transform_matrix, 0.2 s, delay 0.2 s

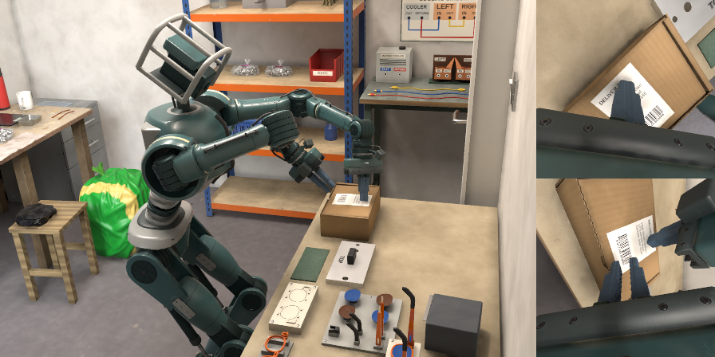R 449 48 118, 70 -10 -70, 69 -12 71, 13. L 557 28 92, 3 -34 -94, -91 -41 12, 0. Base. Camera 542 -1665 940, -15 90 -42, 99 14 -6
right matrix: 0.155 0.695 0.702 0.449 0.988 -0.115 -0.104 0.048 0.009 0.710 -0.704 0.118; gripper: 0.013
left matrix: 0.424 -0.905 0.029 0.557 -0.846 -0.407 -0.345 0.028 0.324 0.122 -0.938 0.092; gripper: 0.000
base: 0.000 0.000 0.000

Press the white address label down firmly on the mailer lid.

right matrix: 0.156 0.697 0.700 0.401 0.988 -0.116 -0.105 0.008 0.008 0.708 -0.706 0.153
left matrix: 0.425 -0.905 0.023 0.542 -0.847 -0.407 -0.342 0.032 0.319 0.126 -0.939 0.102; gripper: 0.004
